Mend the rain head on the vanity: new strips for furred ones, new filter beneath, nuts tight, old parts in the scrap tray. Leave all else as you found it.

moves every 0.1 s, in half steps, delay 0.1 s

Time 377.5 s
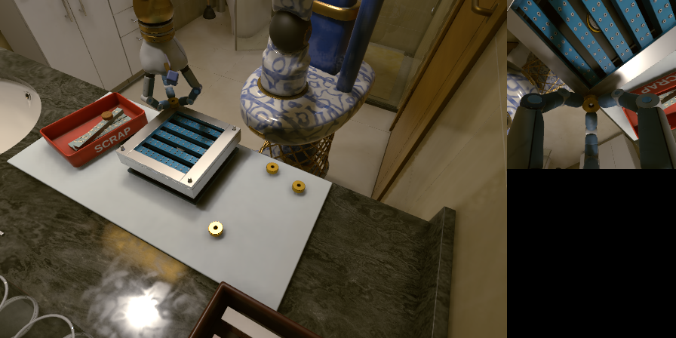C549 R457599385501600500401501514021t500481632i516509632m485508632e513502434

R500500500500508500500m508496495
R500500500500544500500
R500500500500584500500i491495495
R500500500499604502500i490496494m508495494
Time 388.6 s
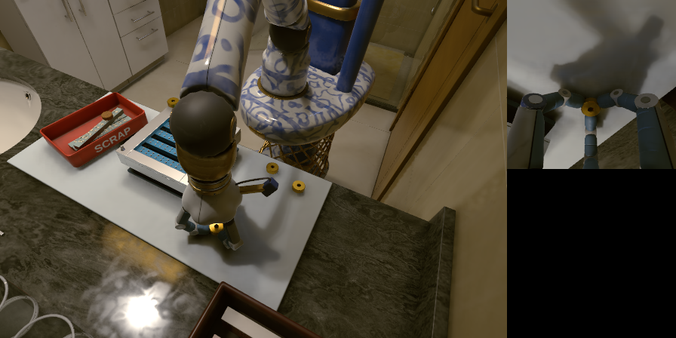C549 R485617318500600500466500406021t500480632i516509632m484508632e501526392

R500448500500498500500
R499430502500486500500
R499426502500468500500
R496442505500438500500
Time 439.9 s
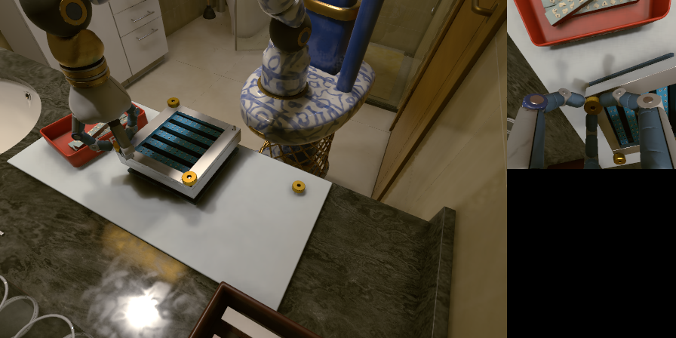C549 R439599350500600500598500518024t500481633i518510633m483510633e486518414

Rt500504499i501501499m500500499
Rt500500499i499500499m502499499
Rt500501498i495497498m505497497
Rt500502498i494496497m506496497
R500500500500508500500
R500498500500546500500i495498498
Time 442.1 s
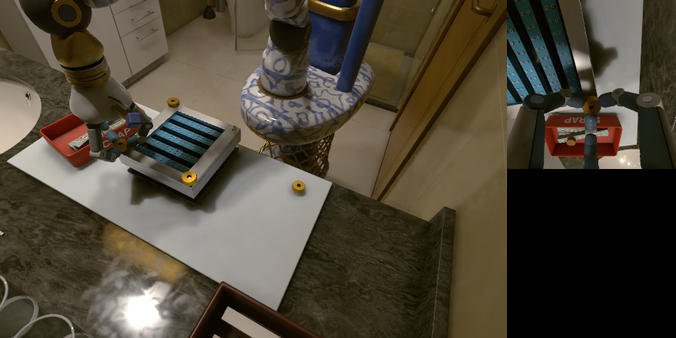C549 R439599351501600500401501484021t500481633i517509632m484508633e499519402

R499500498500614500500
R499500498500614500500
R498500499500614500500
R498500499500614500500
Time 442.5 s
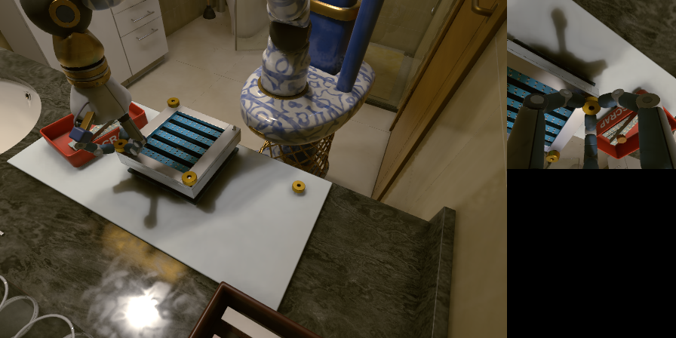C549 R439599351501600500416501554021t500482633i517509632m484508633e501520400

R498500499502614501500
R498500499502614501500
R498500501500614500500
R498500501500616500500
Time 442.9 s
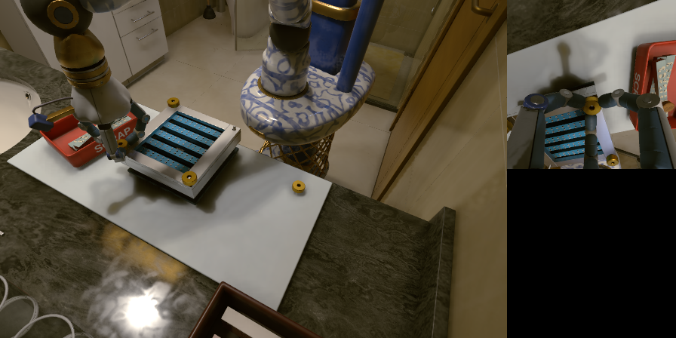C549 R439599351500600500494500600021t500482632i517510632m484508633e505522395

R498500501500608500500e518516476
R498500501500568500500
hold
hold
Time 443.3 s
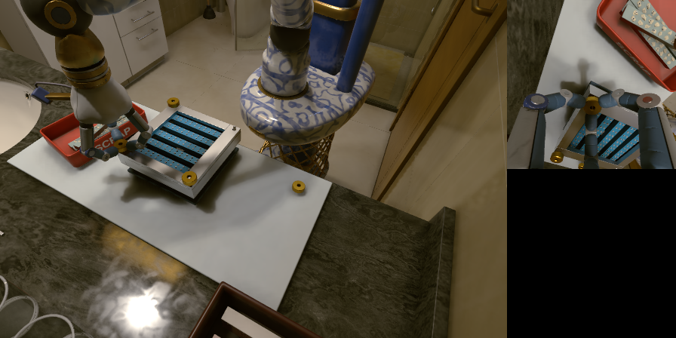C549 R439599350500600500552500586021t500482632i517510632m484509633e507524392

R497500503502500501500
hold
hold
R497500503500494500500t500502499i498498499m504498498
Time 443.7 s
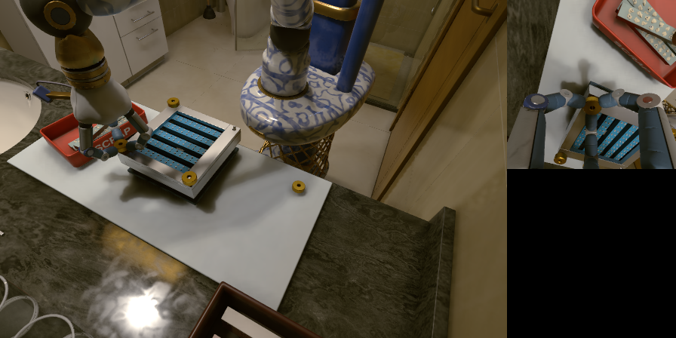C549 R439599350500600500554500584021t500482632i517510632m484509633e507524392

R498500501500482500500t500501499i499499499m501499499
R497500503500444500500t500499500i501500500m499500500
R497500503500402500500t500499500i501501500m499501500
R499500502500382500500t500498500i502501500m500502500
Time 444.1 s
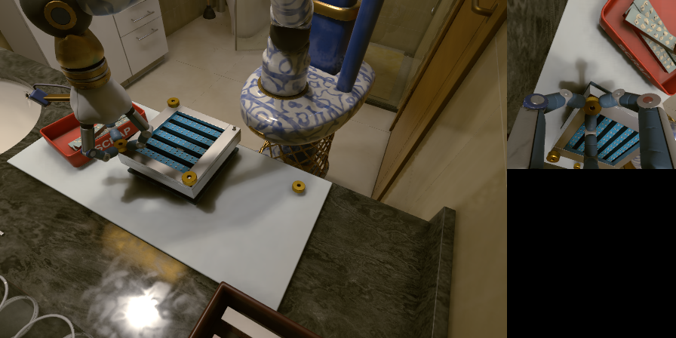C549 R439599350500600500538500593023t500482633i517510632m482508633e507524393

R500500500500378500500t500497500i503502500m499502500
R500500500500378500500t500494500i505503500m496504499
R500498500500380500500t500493500i505503500m494504499
R500498500500380500500i503502500m496503499
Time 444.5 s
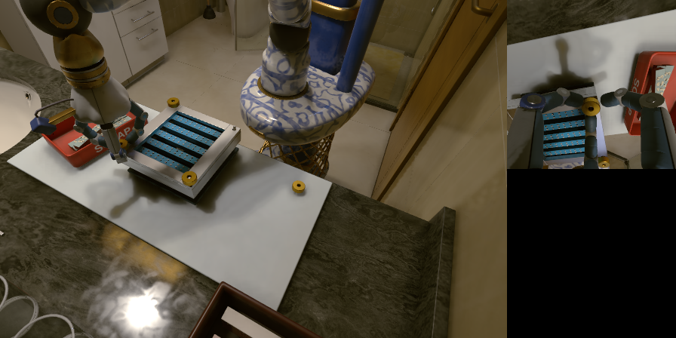C549 R439599351500600500452500588030t500477633i521512632m480510633e503521398

R500498500500378500500m498502500
R500500500500378500500
R500500500500380500500
R499500502500380500500
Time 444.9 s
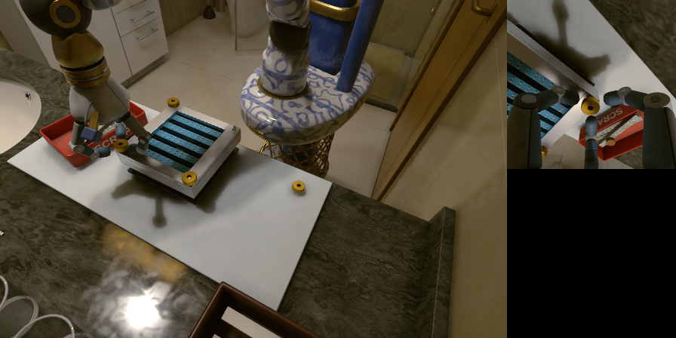C549 R439599351500600500402500518039t500472633i523514632m476514632e499519402

R499500502500378500500
R500500500502378501500
R498498499502380501500
R498498499500380500500
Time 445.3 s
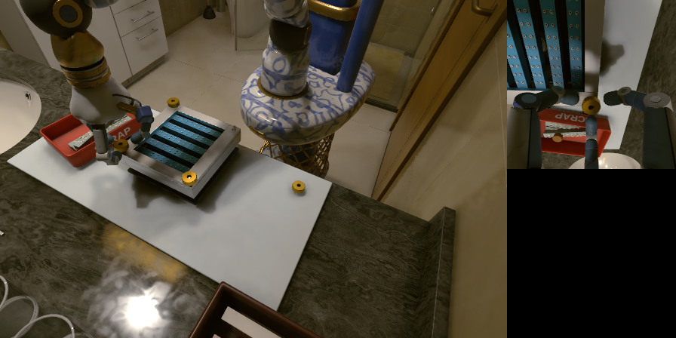C549 R439599351500600500424500435039t500472633i523514632m476514633e496518405

R500498500500380500500e488500511
R500500500500380500500
R500500500500378500500
R500500500500378500500
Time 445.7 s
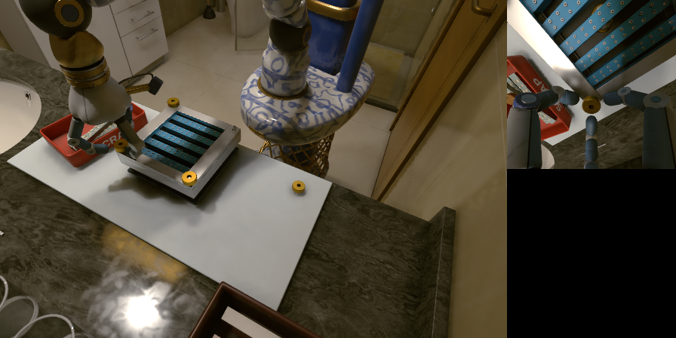C549 R439599351500600500502500400039t500472633i523514632m476514633e493518408

R500500500500380500500
R501500498500380500500
R500498500500378500500
R500498500500378500500
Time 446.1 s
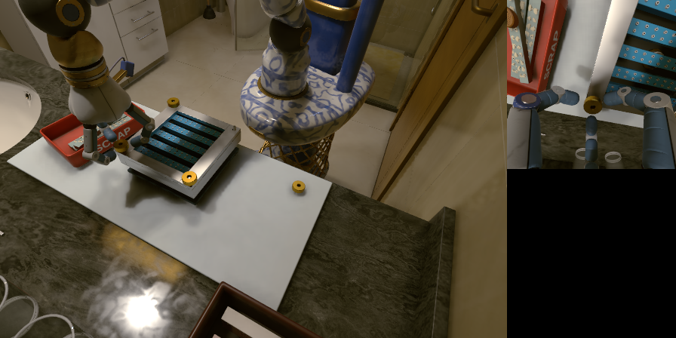C549 R439599350500600500586500448039t500472633i523514632m476514633e488518412

R500500500500388500500
R500500500500430500500
R500500500499474502500
hold
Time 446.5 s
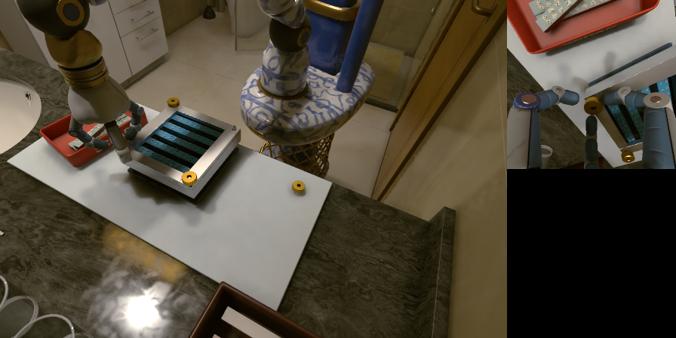C549 R439599350501600500600499509039t500472633i523514632m476514633e486519414

hold
Rt500504500i498499500m502499500
Rt500506500i496497500m504498500
Rt500506500
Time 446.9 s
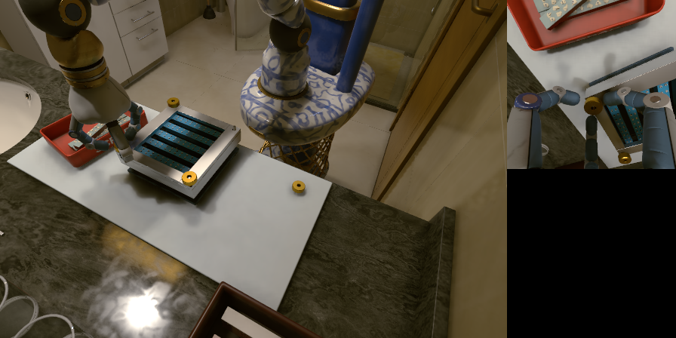C549 R439599350500600500599500511034t500476633i522513632m478513633e486518414

Ri496497500m504497500
Rt500503500i496498500m504497500
Rt500503500i496498500m504497500
Rt500503500i500501500m504498500
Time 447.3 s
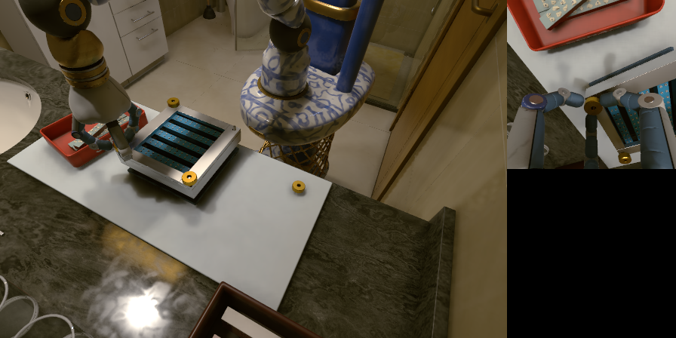C549 R439599350500600500599500511025t500480633i518510633m482510633e486518414

Rt500504500i501501500m500501500
Rt500504500m500501500
Rt500501500
Rt500500499i496498498m504497498
Rt500500498m505497497
R502500501500508500500t500501498i496497498
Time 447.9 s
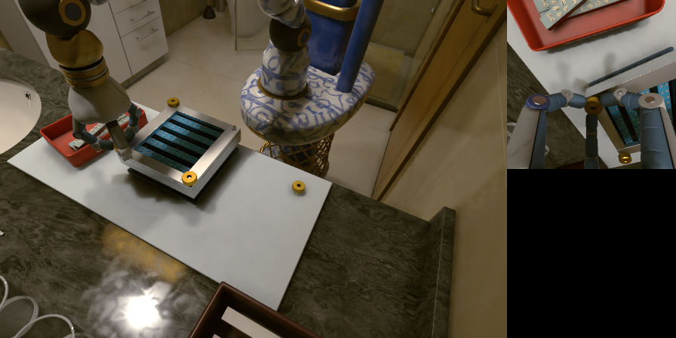C549 R439599350500600500599500511023t500483633i519511633m483510633e486518414

R500498500500546500500t500502499i496498498
R500498500501588498500
R500498500501608498500
R500498500500612500500m504497498
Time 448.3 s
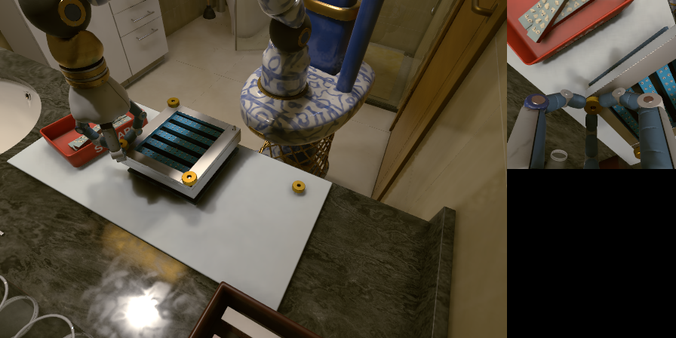C549 R439599350500600500598500478022t500483632i518510632m484509632e487518413

R502498501500614500500i495499498
R502498499500614500500t500503498m504497498
R501500498500614500500e520498481
R501500498500614500500
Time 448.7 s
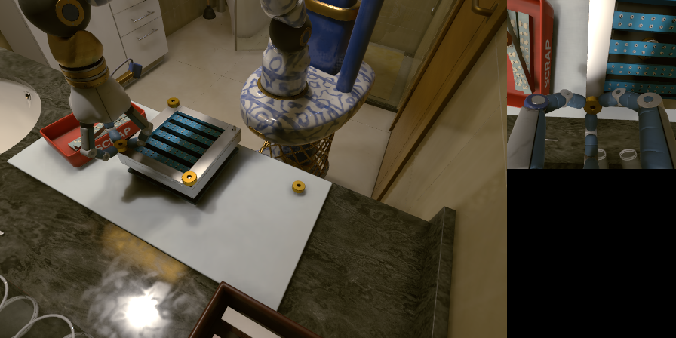C549 R439599351500600500540500408022t500483633i519509632m484509632e492518409

R501498498500614500500
R501498498500612500500
R501500498500612500500
R501500498500614500500
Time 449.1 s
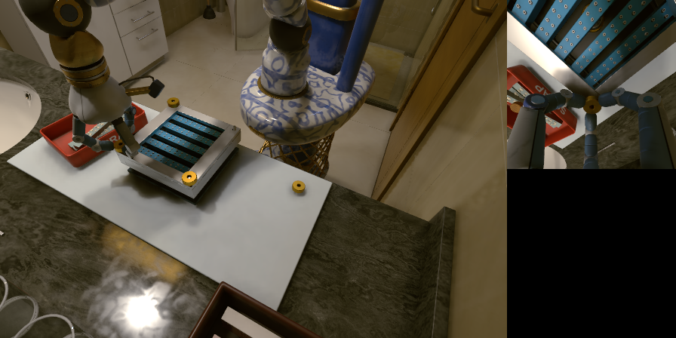C549 R439599351500600500469500405022t500482633i518509632m484508632e494518407

R501500498500614500500
R501500498500614500500
R499500498500614500500
R499500498500614500500
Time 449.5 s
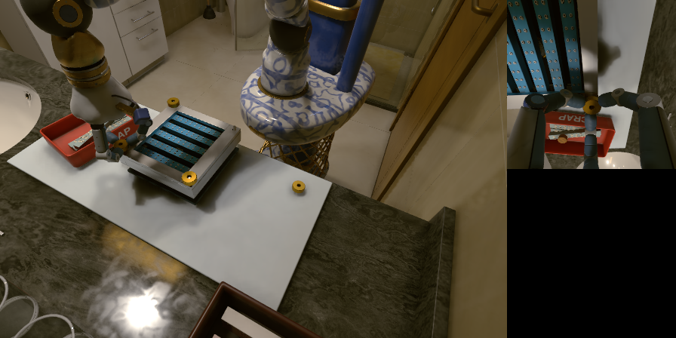C549 R439599351500600500405500469022t500482633i518509632m483508633e498518403

R499500498500614500500
R499500498500614500500
R498500499500612500500
R498500499500614500500e519510479
